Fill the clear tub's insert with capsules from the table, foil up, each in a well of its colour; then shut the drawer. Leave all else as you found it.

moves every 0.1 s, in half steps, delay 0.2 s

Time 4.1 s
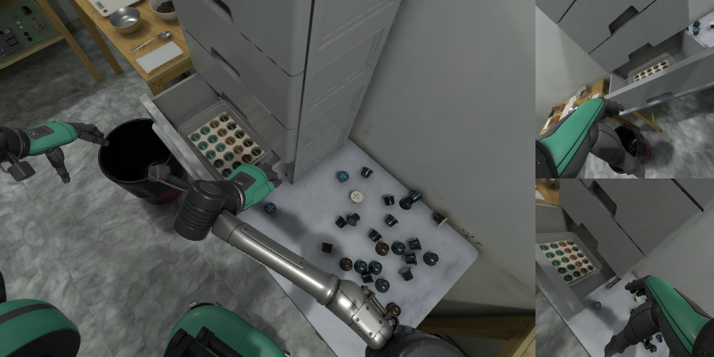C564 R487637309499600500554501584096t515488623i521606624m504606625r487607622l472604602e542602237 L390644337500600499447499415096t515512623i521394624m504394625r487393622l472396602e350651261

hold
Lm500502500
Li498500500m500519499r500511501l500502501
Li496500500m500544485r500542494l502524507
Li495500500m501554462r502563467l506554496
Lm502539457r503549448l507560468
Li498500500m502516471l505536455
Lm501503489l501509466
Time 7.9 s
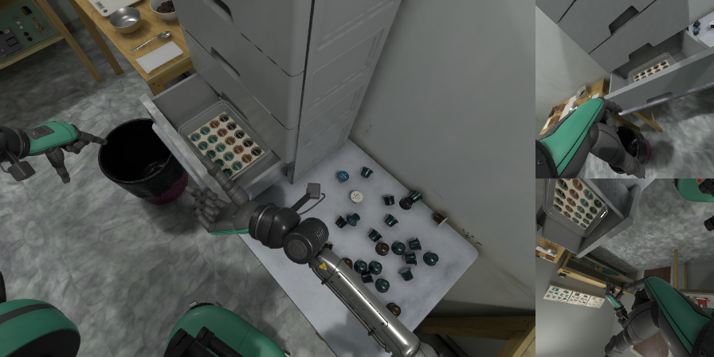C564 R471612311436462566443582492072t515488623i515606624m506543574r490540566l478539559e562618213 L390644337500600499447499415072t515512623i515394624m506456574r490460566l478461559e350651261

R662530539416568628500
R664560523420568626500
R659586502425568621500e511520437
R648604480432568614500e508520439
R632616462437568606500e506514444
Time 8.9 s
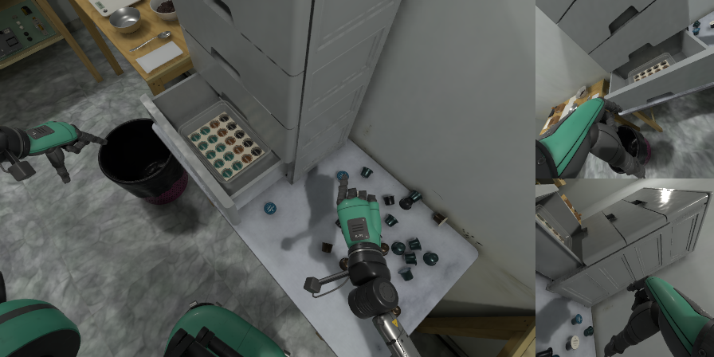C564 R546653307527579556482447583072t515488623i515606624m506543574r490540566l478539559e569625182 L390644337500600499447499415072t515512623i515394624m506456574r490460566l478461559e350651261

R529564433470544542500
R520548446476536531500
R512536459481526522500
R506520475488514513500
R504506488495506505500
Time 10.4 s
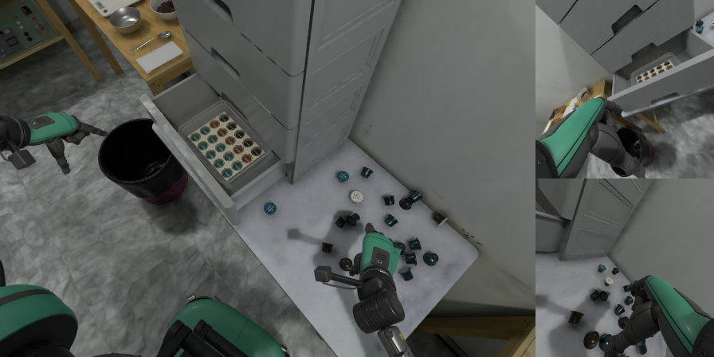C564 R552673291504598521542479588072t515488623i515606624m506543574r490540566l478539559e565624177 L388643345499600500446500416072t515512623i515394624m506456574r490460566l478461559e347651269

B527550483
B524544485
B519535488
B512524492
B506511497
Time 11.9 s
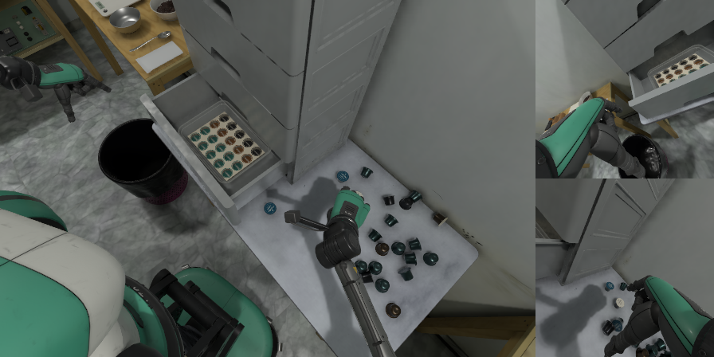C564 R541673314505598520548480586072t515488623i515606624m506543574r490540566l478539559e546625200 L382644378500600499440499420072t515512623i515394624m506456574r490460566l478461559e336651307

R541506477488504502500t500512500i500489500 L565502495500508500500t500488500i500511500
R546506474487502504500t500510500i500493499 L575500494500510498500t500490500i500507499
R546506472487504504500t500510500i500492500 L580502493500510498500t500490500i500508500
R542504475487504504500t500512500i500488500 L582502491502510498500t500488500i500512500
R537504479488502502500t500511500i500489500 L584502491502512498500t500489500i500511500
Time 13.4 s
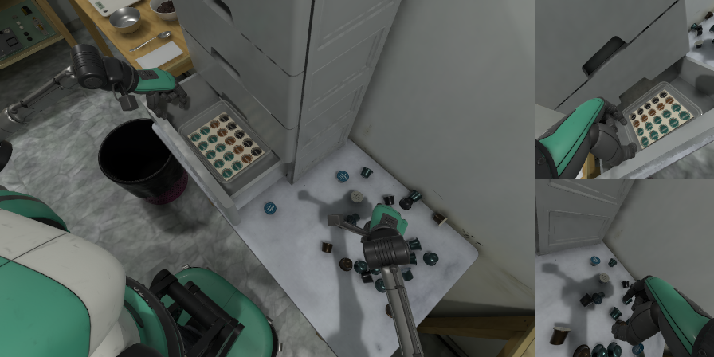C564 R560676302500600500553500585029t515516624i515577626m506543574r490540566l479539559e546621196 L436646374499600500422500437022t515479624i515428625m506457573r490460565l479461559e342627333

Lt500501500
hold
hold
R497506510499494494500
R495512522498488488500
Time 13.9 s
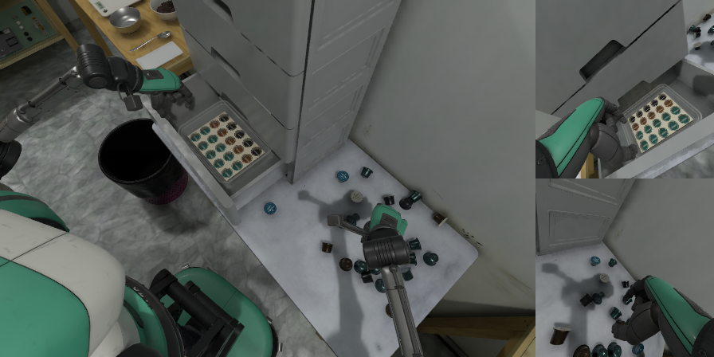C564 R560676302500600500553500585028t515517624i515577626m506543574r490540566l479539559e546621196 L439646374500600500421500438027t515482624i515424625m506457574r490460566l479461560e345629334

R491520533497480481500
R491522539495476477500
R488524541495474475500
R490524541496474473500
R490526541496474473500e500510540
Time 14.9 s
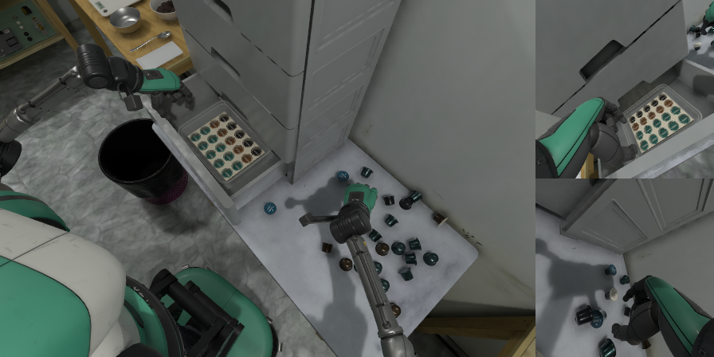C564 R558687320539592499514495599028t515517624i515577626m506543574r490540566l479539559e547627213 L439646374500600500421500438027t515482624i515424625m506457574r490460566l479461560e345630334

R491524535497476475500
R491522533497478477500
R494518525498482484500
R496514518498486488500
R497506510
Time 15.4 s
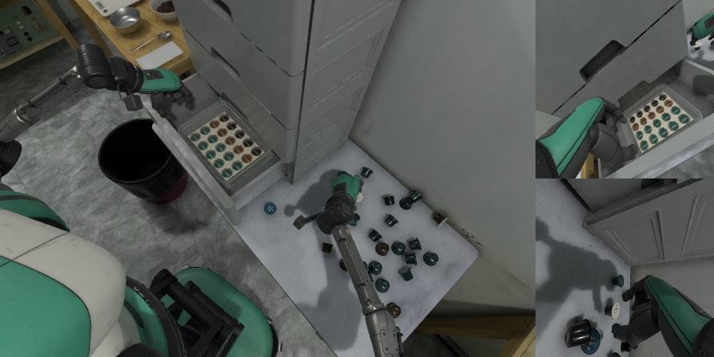C564 R556694330557582506491499600028t515517624i515577626m506543574r490540566l479539559e545632222 L439646374500600500421500438027t515482624i515424625m506457574r490460566l479461560e345630334

R499502504500498498500
hold
hold
hold
R510512501
R522526503
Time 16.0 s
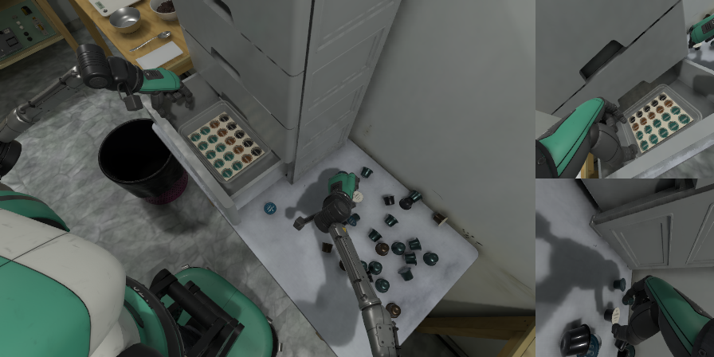C564 R556695332560579508486500599028t515517624i515577626m506543574r490540566l479539559e544633225 L439646374500600500421500438027t515482624i515424625m506457574r490460566l479461560e345630334

R526532504
R524528505
R518522502
R512514502
R506506501
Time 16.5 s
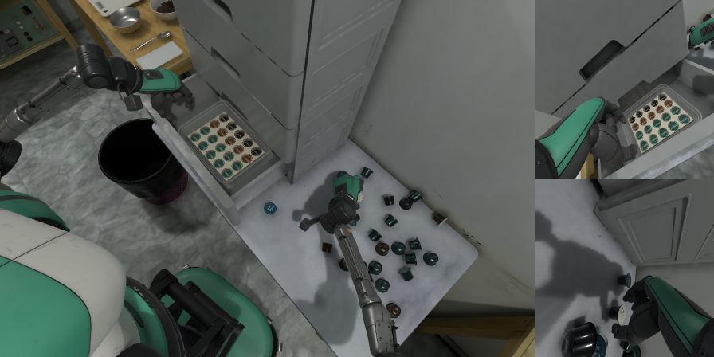C564 R561701333560580508487500599028t515517624i515577626m506543574r490540566l479539559e543635226 L439646374500600500421500438027t515482624i515424625m506457574r490460566l479461560e345630334

hold
hold
Rt500503500i500497500
Rt500508500i500491500
Rt500512500i500487500
Rt500511500i500488500
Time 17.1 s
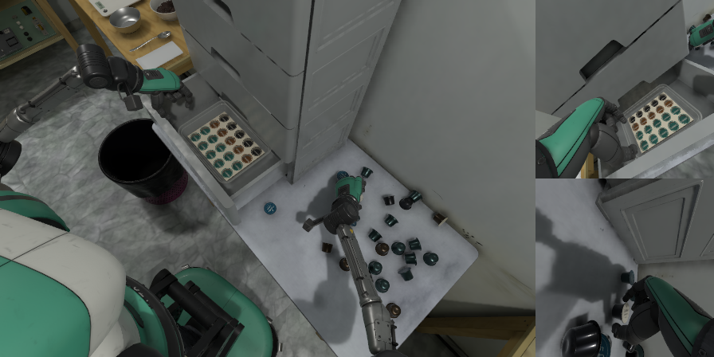C564 R562703334560579508486500599026t515518624i515575626m506543574r490540566l479539559e542635227 L439646374500600500421500438027t515482624i515424625m506457574r490460566l479461560e345630334

Rt500503499i500496499m500500499r500500499
Rt500506498i501492497m500500497r500500498l500500498
Rt501511497i502488496r500500497
Ri501490497m500500497r500500497l501500497
Rm500500497r500500497
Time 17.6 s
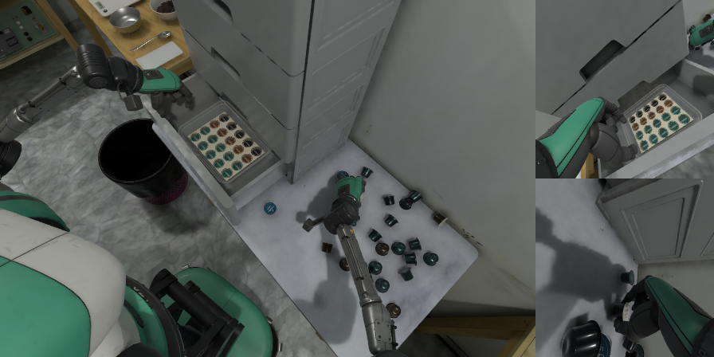C564 R562703334560580508486500599013t515526624i515565625m506544572r490540565l479539558e542635227 L439646374500600500421500438027t515482624i515424625m506457574r490460566l479461560e345630334

Rt501511497i501490497m500500497r500500497l501501498
Rm500500497r500500497l500500498
hold
Rm500500497r500500497l500500498
R500490500
R500476500m500500497r500501498l500501498
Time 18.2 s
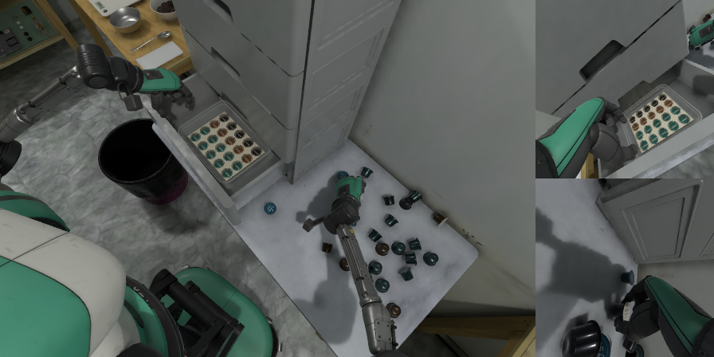C564 R562703334560580508486500599012t515527624i515565625m506544568r490540560l479539555e542635227 L439646374500600500421500438027t515482624i515424625m506457574r490460566l479461560e345630334

R500462500
R494456497500498500500e509476493
R471454494500494498500m500501498r499501499l500501499e510476487
R441454490500488498500
R419452489498484498500
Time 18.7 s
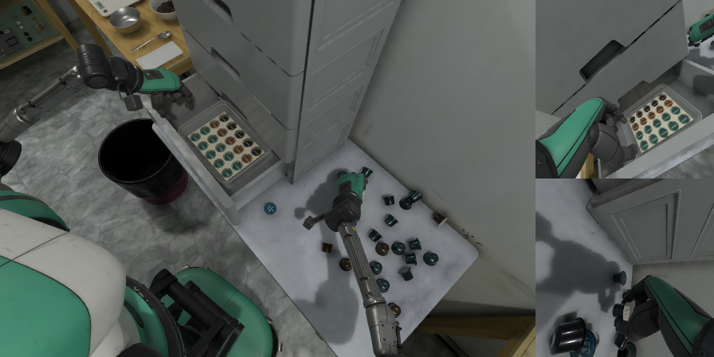C564 R562696333560579509486500599012t515527624i515565625m506544564r491541558l479540552e544632225 L439646374500600500421500438027t515482624i515424625m506457574r490460566l479461560e345629334

R409444487498480498500r500501499
R405442485498480498500
R405442485500480498500
R403442487500480498500
R405444489499480496500e504480513
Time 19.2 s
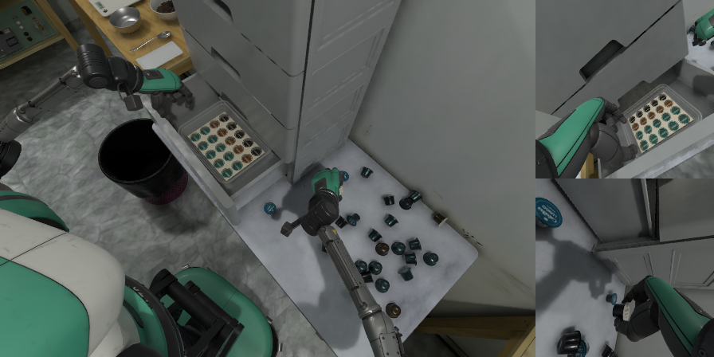C564 R541682331560578518471501596013t515527624i515565625m506545562r490542556l478541551e546628221 L439646374500600500421500438027t515482624i515424625m506457574r490460566l479461560e345629334

R404444497499480496500e500480530
R404446509498478498500e496484542
R405450527498478500500e490486559
R409458542498478498500e482488574
R413470557496478497500e472490583
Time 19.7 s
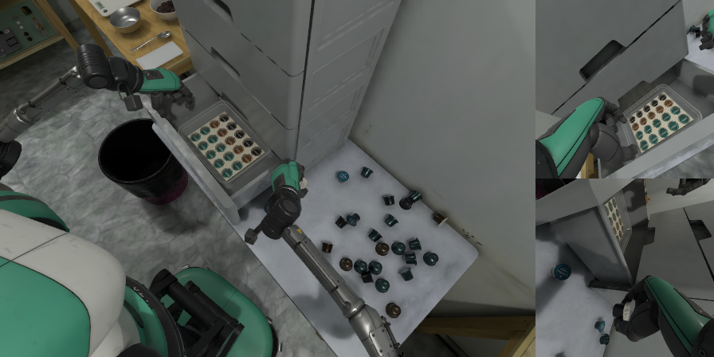C564 R515667330558576529453502588013t515527624i515565625m506545562r490542556l478541551e546623226 L439646374500600500421500438027t515482624i515424625m506457574r490460566l479461560e345630334

R416484567496476499500e466492584
R425506574496474499500
R435528578494470497500
R443546579494468497500
R449556578494468497500
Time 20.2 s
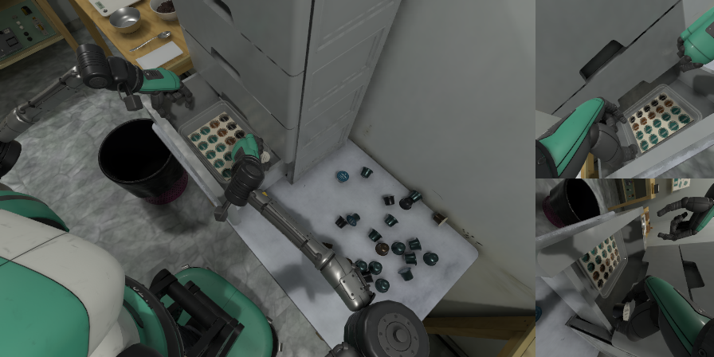C564 R492662347552577538435506576013t515527624i515565625m506545562r490542556l478541551e539621247 L439646374500600500421500438027t515482624i515424625m506457574r490460566l479461560e345629334

R459564579496470497500
R471566579498472498500
R486566571500478498500
R498560560504486501500
R504550547506494501500
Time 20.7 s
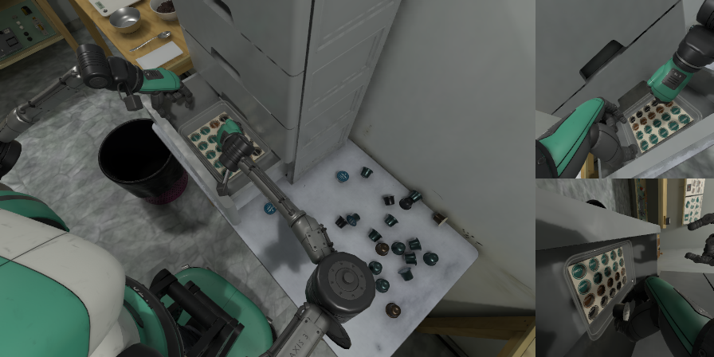C564 R480677368543578547418512555013t515527624i515565625m506545562r490542556l478541551e524625264 L439646374500600500421500438027t515482624i515424625m506457574r490460566l479461560e345629334

R506542533506498499500
R505526519
hold
hold
R502500500
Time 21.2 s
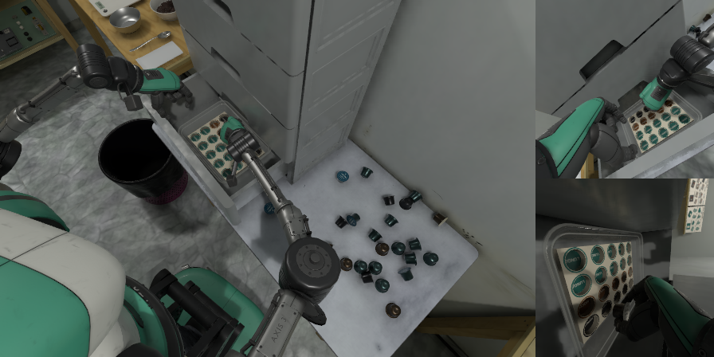C564 R479689380540576551414511550013t515527624i515565625m506545562r490542556l478541551e514630270 L439646374500600500421500438027t515482624i515424625m506457574r490460566l479461560e345629334

hold
hold
R502508502498500502500
R503518505495500503500e489498507
R501516504495500503500
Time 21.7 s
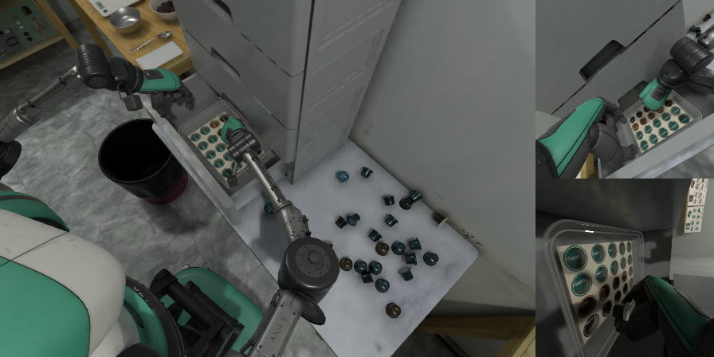C564 R480689380540576552414511550013t515527624i515565625m506545562r490542556l478541551e514630270 L439646374500600500421500438027t515482624i515424625m506457574r490460566l479461560e345629334

R502510502
R502510500
R500512500t500508498i501492498r500501500
R500512498t500503500i500497500r500501500
R500510498t500499500i500501500r500499500
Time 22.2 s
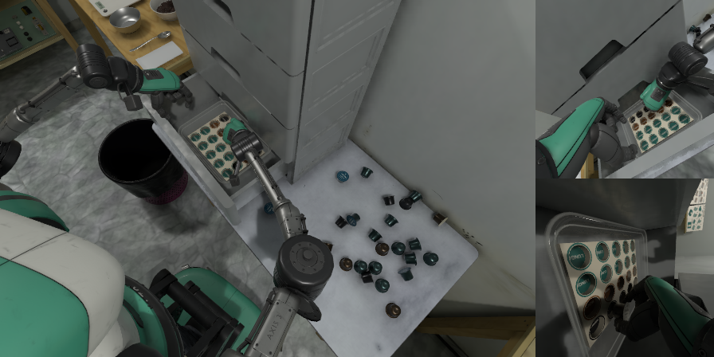C564 R480693381538578550414511550013t515527624i515565625m506545562r490542556l478541551e512631271 L439646374500600500421500438027t515482624i515424625m506457574r490460566l479461560e345629334

Rt500499500i500501500r500499500
Rt500498500i500502500
Rt500498500i500503500
Rt500494500i500507500m500500502r500500501l500499501
R500498498t500494500i500510500m500499506r500498503l501498503
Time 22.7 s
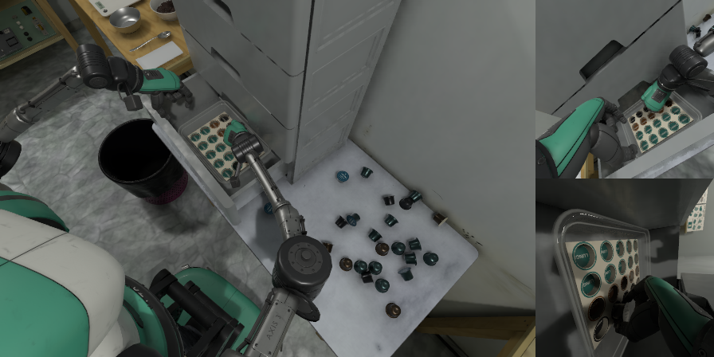C564 R480695381539578550414511550016t515525624i515567625m506545562r490542556l478541551e512632271 L439646374500600500421500438027t515482624i515424625m506457574r490460566l479461560e345629334

R500496498i500510500m500498507r500499506l501499505
R502490500i501507500m500499507r500499504l500499504
R502482500i500501500m500500506
R500476500i500498500r500500502l500500502
R498472498i500497500r500500502
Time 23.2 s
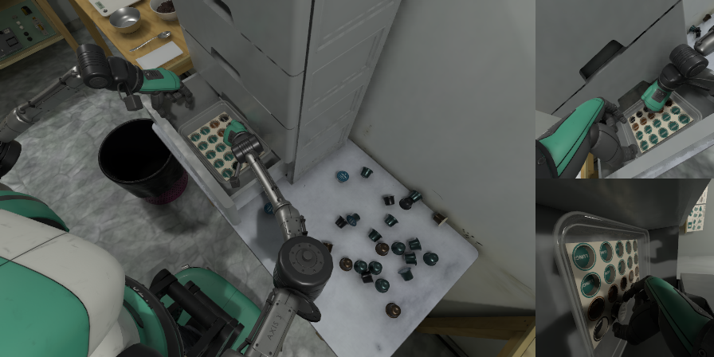C564 R480694381538578550414511550027t515519624i515578625m506543570r490540562l479539556e512631271 L439646374500600500421500438027t515482624i515424625m506457574r490460566l479461560e345629334

R488462482498500500500r500500502l501500502
R479450465r500500502
R474438454498500502500r500500502l500500502
R477428448
R486422438500504502500e548462472
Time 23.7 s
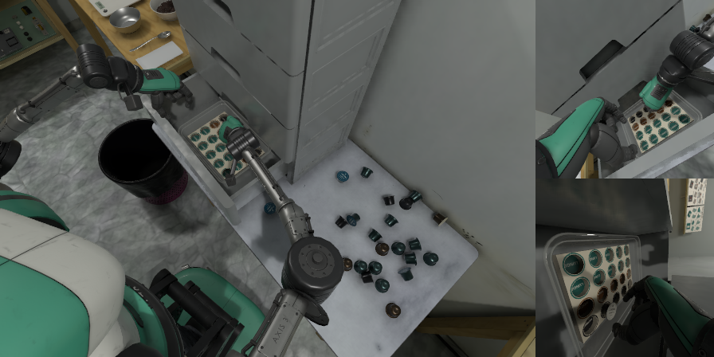C564 R479687378538578549414511550027t515518624i515576625m506543574r490540564l479539558e517627269 L439646374500600500421500438027t515482624i515424625m506457574r490460566l479461560e345629334

R502422430502506502500
R529436423502508502500
R553452423502510502500
R573474423501512504500
R583490429501512504500
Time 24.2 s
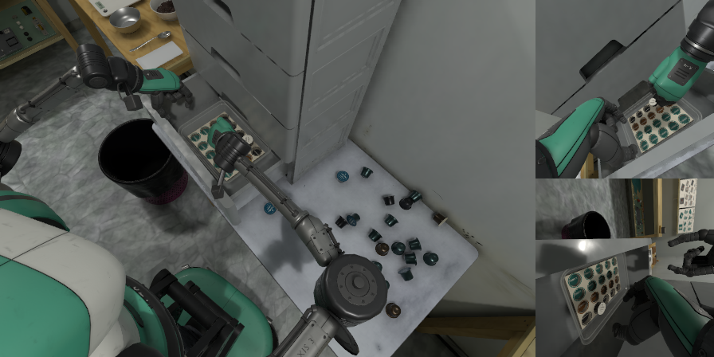C564 R477666360539578549416509553026t515518624i515576625m506543574r490540566l478539560e531619259 L439646374500600500421500438027t515482624i515424625m506457574r490460566l479461560e345630334

R586500431501512504500e549494406
R588506431501510504500e542492401
R588514431502510502500e534496400
R588526433500510502500
R587536439500510502500
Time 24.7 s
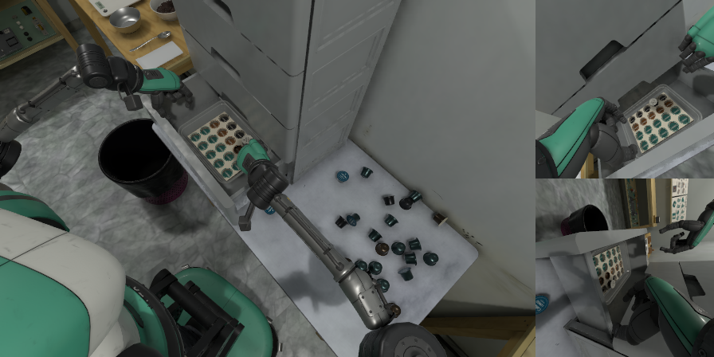C564 R498662341541578547421504561026t515518624i515576625m506543574r490540566l478539560e545618235 L439646374500600500421500438027t515482624i515424625m506457574r490460566l479461560e345629334

R584546445500508502500
R580556448500508502500
R579562452500510502500
R577566454500510502500
R575566456502508502500
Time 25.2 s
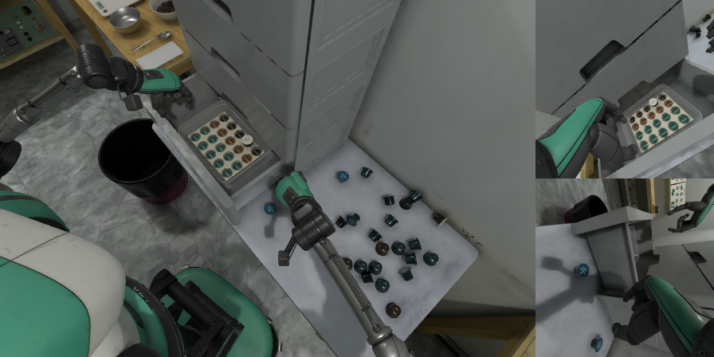C564 R521673324543579544426502568026t515518624i515576625m506543574r490540566l478539560e548619211 L439646374500600500421500438027t515482624i515424625m506457574r490460566l479461560e345629334

R570564459502508502500
R561560464500508502500
R548550472500506500500
R535538481500504500500
R520520489
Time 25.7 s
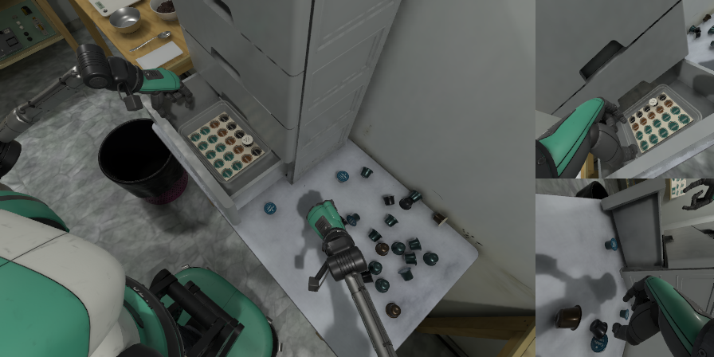C564 R540690313545579542432500573026t515518624i515576625m506543574r490540566l478539560e547621199 L439646374500600500421500438027t515482624i515424625m506457574r490460566l479461560e345629334

R507506495
hold
hold
hold
R500500500
R500502502
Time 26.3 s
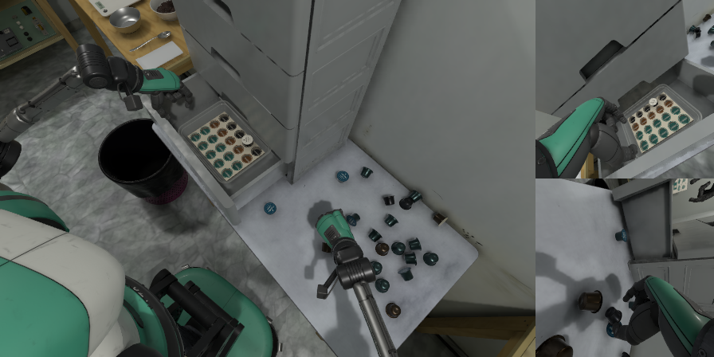C564 R545696310545579541433500574026t515518624i515576625m506543574r490540566l478539560e546622197 L439646374500600500421500438027t515482624i515424625m506457574r490460566l479461560e345629334

R507514507500502500500
R512526514
R516530516500502500500
R514528514500504500500
R511522512
R507514507e502500514
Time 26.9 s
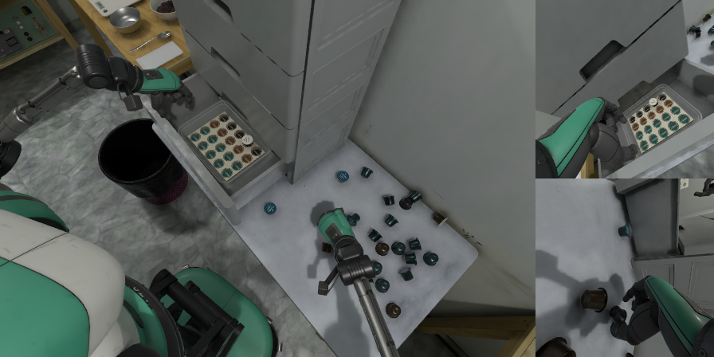C564 R547700312546579540434500575026t515518624i515576625m506543574r490540566l478539560e547624201 L439646374500600500421500438027t515482624i515424625m506457574r490460566l479461560e345629334

R504506503
hold
R500500500
Rt500502500i500498500
Rt500508500i500492500
Rt500511500i500489500
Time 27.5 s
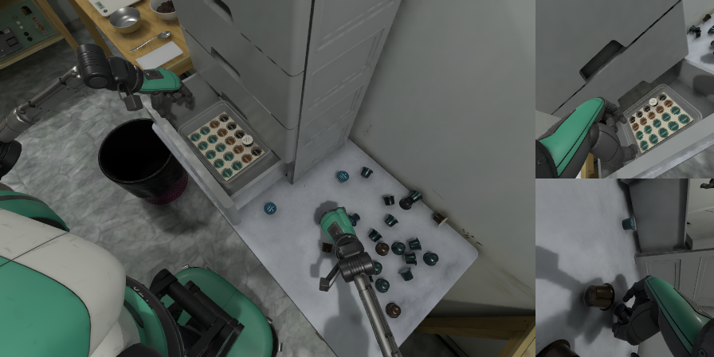C564 R549704314547579539435500576026t515518624i515576625m506543574r490540566l478539560e547625204 L439646374500600500421500438027t515482624i515424625m506457574r490460566l479461560e345629334

Rt500511500i500489500
Rt500502500i500498500
Rt501505498i501494498m500500498r500500498l501500498
Rt501509497i502490497m500500497r500500497
Rm500500497l501500497
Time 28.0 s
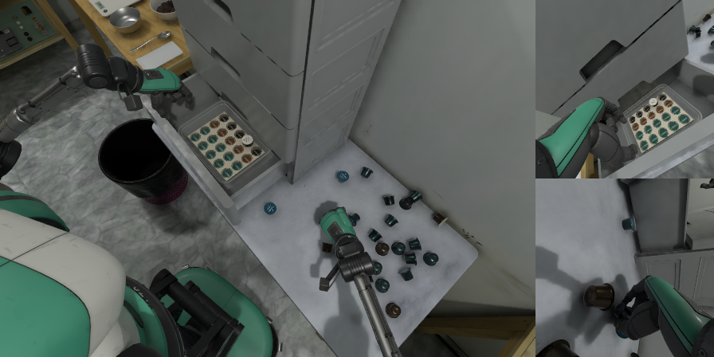C564 R549704314547579539435500576013t515527625i515567626m506543574r490540566l478539560e547625204 L439646374500600500421500438027t515482624i515424625m506457574r490460566l479461560e345629334

Rt501510498i501490498m500500497r500500497 Lt500503500i500497500
Rm500500497r500500497l500500497 L505498497496496499500t500504500
Rm500500497r500500497 L511496493492490499500t500503500i500497500
Rm500500497r500500497l500500498 L516496490488486500500
R500498500m500500497r500501497l500501498 L520494487486484500500
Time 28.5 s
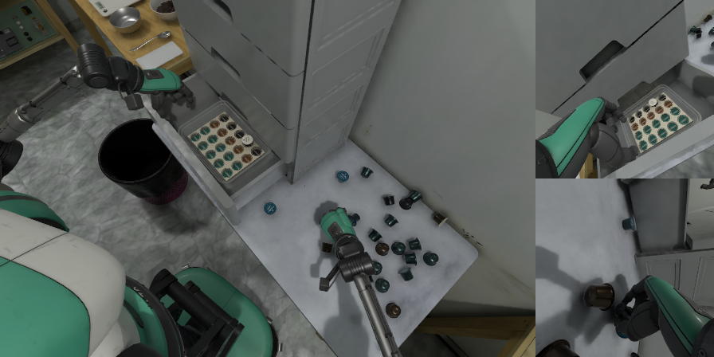C564 R549704314547579539435500576012t515528624i516566625m507544569r490540561l479539555e547625204 L440646373500600498423499436031t515485624i515422625m506457574r490460566l479461560e346630335

R500488500 L522494485484482500500
R500476500m500500497l500501498 L522492485482480500500
R500464500m500501498r499501498l500501498 L522492485482480500500
R494456501 L524494485482480500500
R473456506503496494500 L524494485482480500500
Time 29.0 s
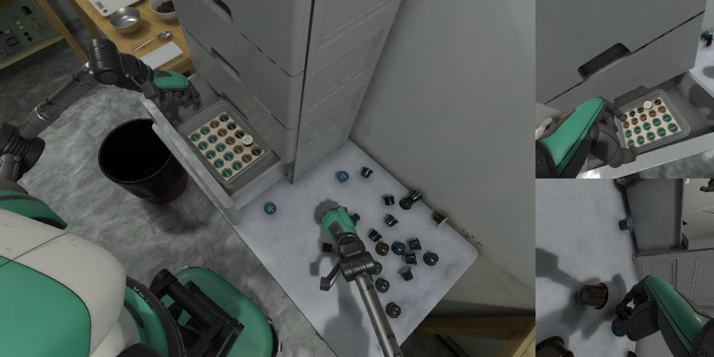C564 R549701314547579539435500576012t515528624i515566625m507544565r491541558l479540553e547624203 L445644370502599485433490427032t515485624i515421625m506457574r490460566l479461560e355634339

R444456514508494487500m500501499r500502499 L523492483484480500500
R423452520510492483500 L523494483482480500500
R414444522513490482500 L522494485482478500500
R412442524515488480500 L523494483482480500500e525492511
R412442524515490478500 L523494483482480500500e514482512
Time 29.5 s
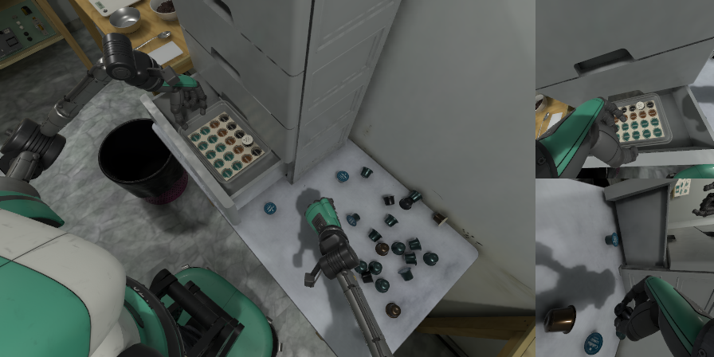C564 R539689317551574545432502574013t515528624i515566625m507545563r490543556l478541551e547624201 L451643365506595470448477418032t515485624i515421625m506457574r490460566l479461560e365636342

R410442522513490480500 L522496485482480500500e513478512
R410444522513488480500 L523496483482480500500e515482510
R410444524513488480500 L523494483482480500500e517490508
R410446526513490478500 L523494483482480500500e517490508
R410448526513490478500 L523496483482478500500e513488508
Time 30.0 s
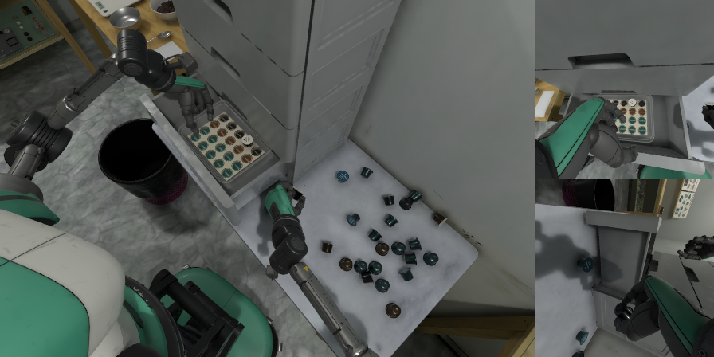C564 R513672325559555560425508566013t515528624i515566625m507545562r490543556l478541551e546630208 L458641359515588455466462414032t515485624i515421625m506457574r490460566l479461560e370632345

R407450528515488480500 L521496481482478500500e513492506
R407452530515488480500 L519498478482480498500e509492505
R409456530513490480500 L517500478482482498500e503490505
R415460531511490479500 L513500480486484500500e504492503
R425464530511490481500 L511498481488486500500
